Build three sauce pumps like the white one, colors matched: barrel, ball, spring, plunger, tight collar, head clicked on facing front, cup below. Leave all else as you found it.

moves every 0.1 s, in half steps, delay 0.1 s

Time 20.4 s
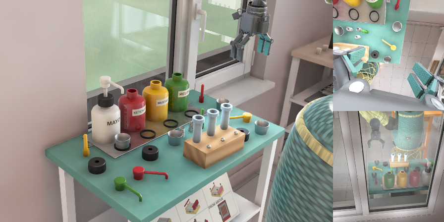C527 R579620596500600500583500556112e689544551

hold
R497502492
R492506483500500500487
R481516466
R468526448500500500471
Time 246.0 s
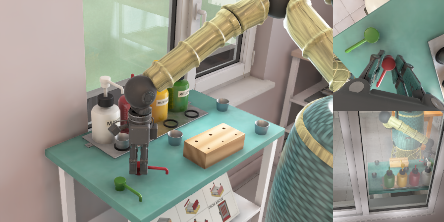C527 R490673507500600500498500600030e587561556

R503424564500518498500e550474509
R502426572500518498500e548478509
R501430577500518500500e546480508
R501434579500520500500e539482507
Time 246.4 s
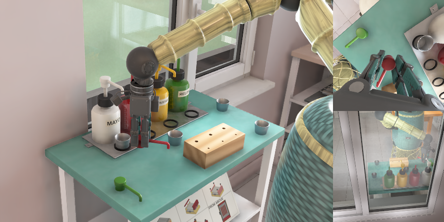C527 R490657521500600500509500600030e597556558

R499436579502520500500e535484503
R495436581502520500500e529486502
R495438581500522500500e522490501
R492440584500522500500e516492502
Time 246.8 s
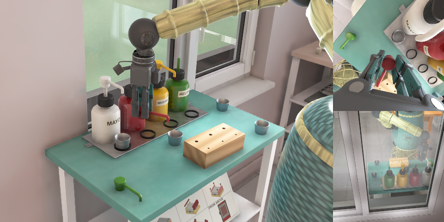C527 R490642538500600500524500597030e605553560

R490444586502522500500e508494499
R484446585502522500500e499496496
R480448586502522500500e491498495
R474450586502524500500e479502495
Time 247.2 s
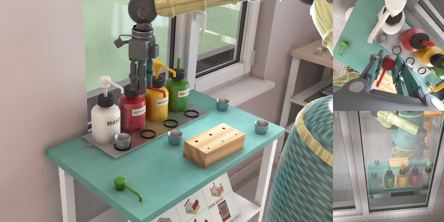C527 R488630556500600499540501592030e607552560

R470454585502524500500e469506492
R462464578502522500500e458512490
R459474568502520500500e452516491
R464486547502514502500
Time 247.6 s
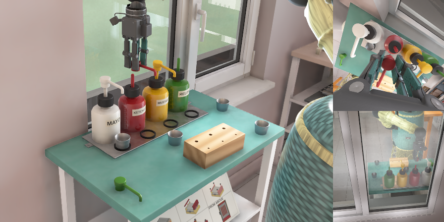C527 R482620574500600499555500584030e601554558

R474494528502510502500
R488498512
hold
hold
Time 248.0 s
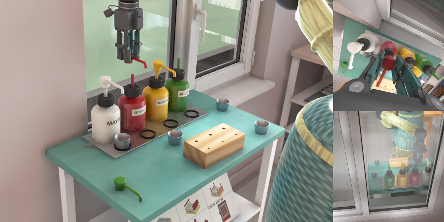C527 R476618582500600500562500579030e594556557

hold
hold
hold
R498500498
hold
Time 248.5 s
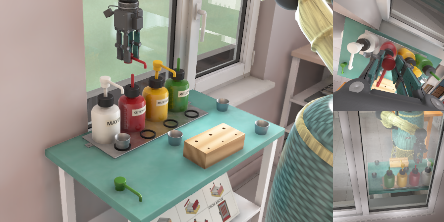C527 R476618582500600500562500579030e594556557

hold
hold
R509506495
R517514492
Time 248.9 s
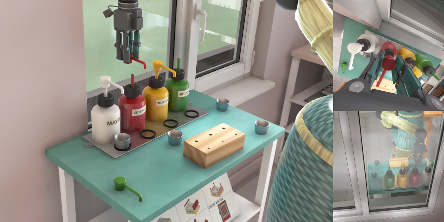C527 R476618582500600500562500579030e594556557

R521528491
R519538491
R511536494
R506526497498500498500e503514510
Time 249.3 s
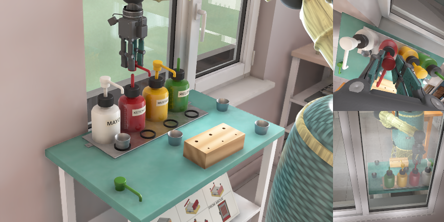C527 R480625580500600500562500579030e598556559

R500520498e499516508
R498520500
R498518500
R498520500
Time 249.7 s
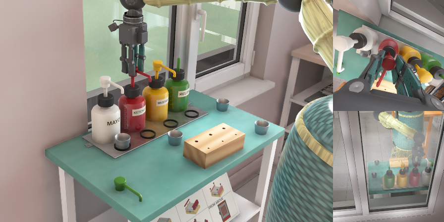C527 R480629580500600499562500579030e598558560

R498524502
R498526502
R498522502
hold
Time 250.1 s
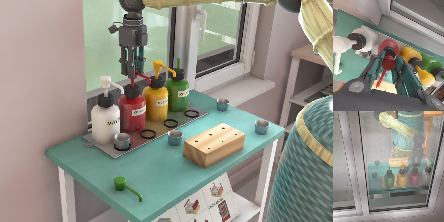C527 R480631580500600500562500579030e598559561

hold
R500514500
R500510500
R500506500
R498502500500500500516
R500500500
R500500500
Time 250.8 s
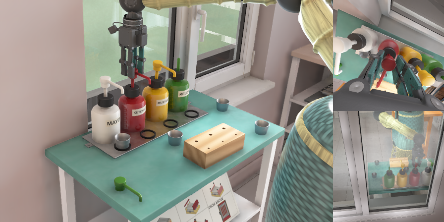C527 R480631580500600500562500579042e598558560

hold
R500496500
R500486500
R500472498
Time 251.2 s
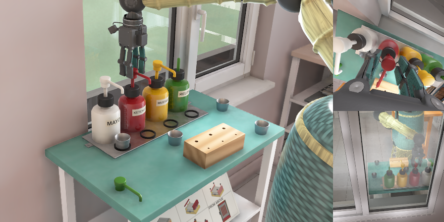C527 R480631580500600500562500579046e598558560

R503464490e505488495
R507460477e511482494
R516456453e522468487
R524452428e530458482
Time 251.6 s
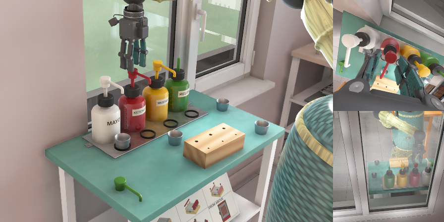C527 R481623577500600500562500579046e599555559

R527464405e531456479
R524484398500498500503e526460480
R520508396e516470482
R514526395e506478483
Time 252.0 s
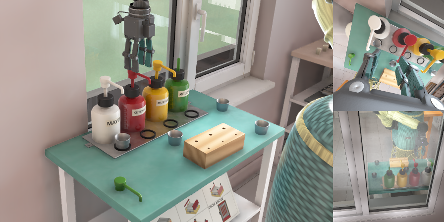C527 R486617557499600500561500579049e606546555

R508542398e494486485
R504552400e484492486
R499560407e476496485
R495564410498500498503e468500484
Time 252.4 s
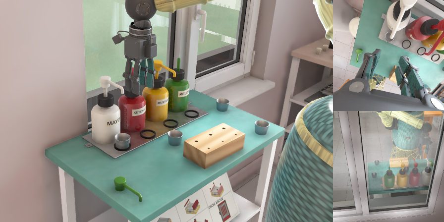C527 R488626535500600501561500579049e605542551

R492568414e459504483
R488572417e455508484
R487576419e449512483
R483578424e445514479
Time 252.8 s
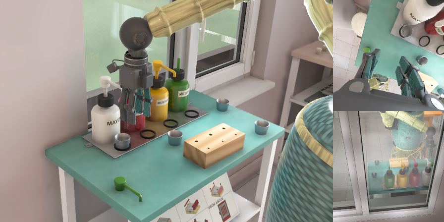C527 R486641517500600500561500579052e597542547

R480578426e440518478
R480578428e438520476
R478574432e438522474
R480568440e442522476
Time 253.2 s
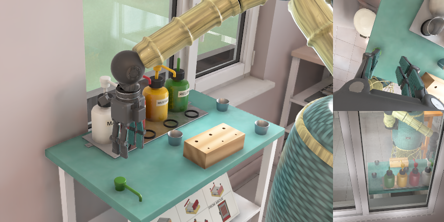C527 R482658501501600500561500579052e584546542

R484552458e457518482
R490532473e474512487
R496514488
hold
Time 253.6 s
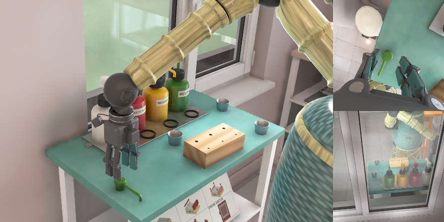C527 R479668493501600500561500579052e574550537

hold
hold
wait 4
R496510501500498502494
R494522499502498502500
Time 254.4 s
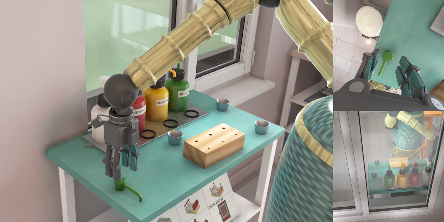C527 R478668493500600500561500579052e573550537

R494538499
R496546499e480522501
R500538500
R502524502
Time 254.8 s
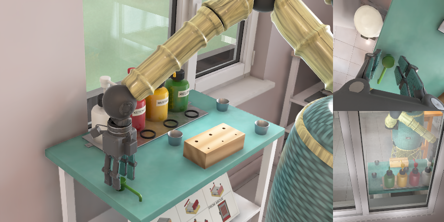C527 R477677493500600501560500580046e570553536

hold
R500502498
hold
R500500500500500500476
hold
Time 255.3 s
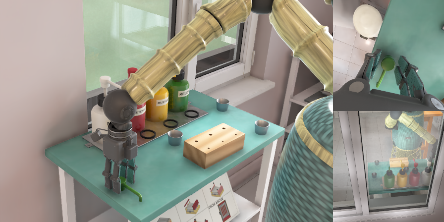C527 R478678493500600501560500580046e569555536

hold
hold
hold
hold
